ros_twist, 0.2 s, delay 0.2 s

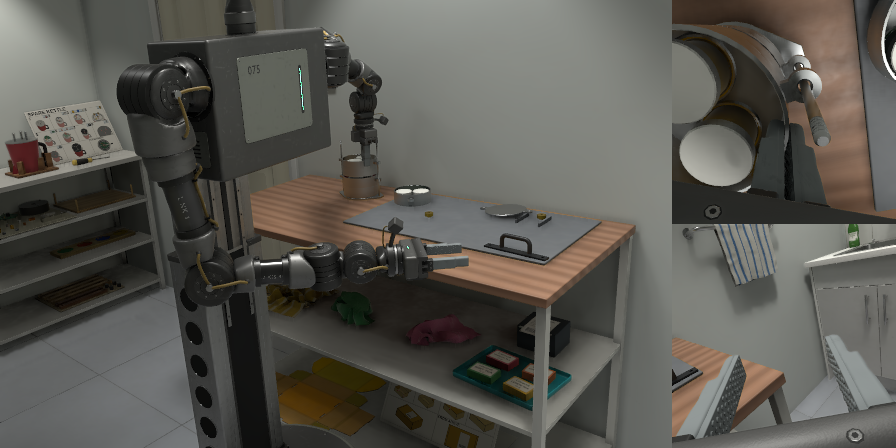R 476 137 932, 80 61 0, 61 -80 0, 64. L -185 776 931, 0 0 -100, 84 -54 0, 3. Base. Camera 1043 -1014 1438, -58 75 -32, 80 59 -7

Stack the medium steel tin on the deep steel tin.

right_twist: {linear: {x: 0.000, y: 0.000, z: 0.000}, angular: {x: 0.00, y: 0.00, z: 0.00}}
right_gripper: {position: 0.064}
left_twist: {linear: {x: -0.001, y: 0.000, z: -0.007}, angular: {x: 0.00, y: 0.00, z: 0.00}}
left_gripper: {position: 0.000}
cmd_vel: {linear: {x: 0.000, y: 0.000}, angular: {z: 0.00}}
